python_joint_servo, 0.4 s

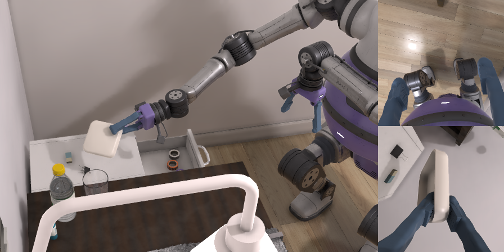R joints 41 37 -43 62 149 25 -24, 754 -449 226, 96 -23 -17, 24 31 92, 7. L joints 87 1 -84 96 88 -96 96, 369 -75 323, 0 0 -100, 0 -100 0, 100. Torso joints 13. Camera 1417 551 1286, -53 -54 -65, -75 66 5
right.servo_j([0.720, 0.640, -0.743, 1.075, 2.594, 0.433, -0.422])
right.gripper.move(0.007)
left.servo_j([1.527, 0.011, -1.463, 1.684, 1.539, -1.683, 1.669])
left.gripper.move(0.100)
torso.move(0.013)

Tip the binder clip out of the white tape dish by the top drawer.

right.servo_j([0.794, 0.496, -0.643, 0.821, 2.560, 0.351, -0.281])
right.gripper.move(0.001)
